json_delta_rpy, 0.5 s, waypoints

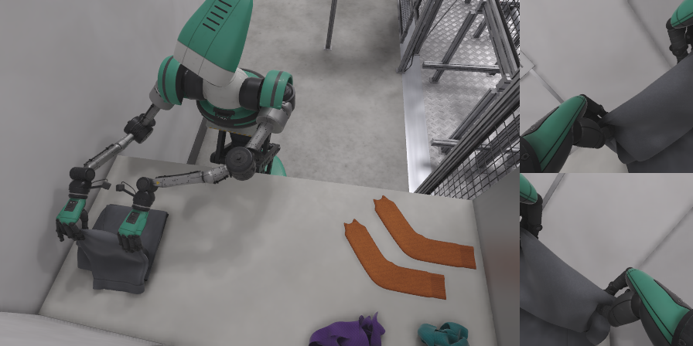R 696 -345 988, 53 9 -85, 84 13 53, 2, tips 17 35 124, 22 52 126, 9 52 126, -12 47 122, -27 86 110. L 677 -149 986, 53 1 -85, -85 -1 -53, 0, tips 22 -45 123, 23 -62 128, 2 -54 126, -13 -48 121, -28 -49 109. Base. Camera 784 431 1950, -45 -21 -87, -30 95 -8

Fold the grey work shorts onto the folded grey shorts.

{"right": {"position": {"x": -33.2, "y": -2.2, "z": -28.2}, "rotation": {"roll": 0.0, "pitch": 0.1, "yaw": 0.0}, "grip": 0.00, "thumb": {"thumb_x": 2.6, "thumb_y": 37.9, "thumb_z": -19.9}, "index": {"index_x": -3.9, "index_y": -23.9, "index_z": -12.0}, "middle": {"middle_x": -3.5, "middle_y": -13.0, "middle_z": -7.1}, "ring": {"ring_x": 0.0, "ring_y": -0.3, "ring_z": -0.1}}, "left": {"position": {"x": -33.9, "y": -3.9, "z": -27.9}, "rotation": {"roll": -0.2, "pitch": 0.1, "yaw": 0.0}, "thumb": {"thumb_x": -1.2, "thumb_y": -31.0, "thumb_z": -18.1}, "index": {"index_x": -3.0, "index_y": 30.3, "index_z": -13.1}, "middle": {"middle_x": 2.1, "middle_y": 11.2, "middle_z": -6.2}, "ring": {"ring_x": 0.2, "ring_y": -0.6, "ring_z": 0.5}, "little": {"little_x": 0.1, "little_y": 0.0, "little_z": 0.0}}}
